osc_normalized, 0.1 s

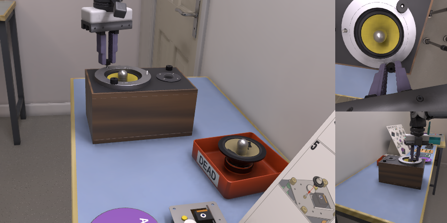R 613 5 164, 0 0 -100, -99 -16 0, 17. Base. Camera 303 -763 433, 49 75 -44, 86 -51 8

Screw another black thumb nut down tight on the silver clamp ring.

[0.000, 0.000, -0.017, 0.000, 0.000, 0.000, 0.83, 0.000, 0.000, 0.000]
